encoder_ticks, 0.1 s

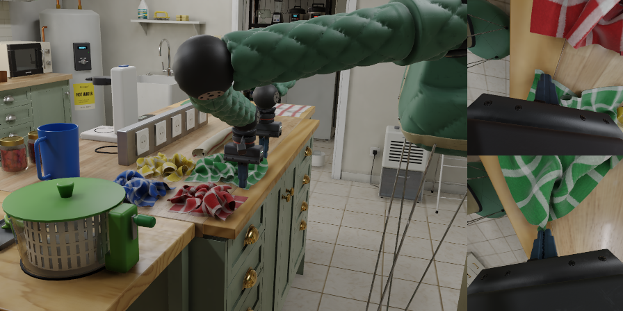R joints 82 49 -111 121 71 -70 -13, 599 -188 947, 0 0 -100, 100 -1 0, 2. L joints 81 34 -111 116 70 -70 -3, 599 55 924, 0 -1 -100, 100 -1 0, 0. Torso joints 858. Base. Camera 218 1317 1400, 30 -91 -28, -95 -32 2
2985,2609,783,3425,2852,1254,1895,2,2966,2439,781,3370,2844,1254,2009,0,858,0,0,2048

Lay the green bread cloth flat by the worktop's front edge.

2983,2610,778,3432,2845,1256,1903,0,2964,2441,779,3375,2838,1254,2014,0,859,0,0,2048
